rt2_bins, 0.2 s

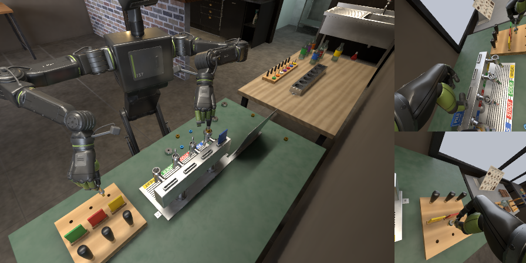R 523 -377 989, 0 1 -100, 89 -46 0, 0, tips 15 38 124, 16 57 125, 6 44 66, -10 41 59, -21 41 53. L 527 26 1100, 4 -4 -100, -84 54 -6, 18, tips 17 -24 107, 17 -70 108, 6 -44 74, -10 -40 66, -21 -39 60. Base. Camera 1001 -297 1590, -60 40 -69, 53 85 3

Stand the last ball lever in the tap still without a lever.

0 132 162 142 128 128 128 254 128 128 128 128 128 128 128 128 128 128 128 128 128 128 128 124 163 143 129 128 130 207 128 128 128 128 128 128 128 128 128 128 128 128 128 128 128 128 128 128
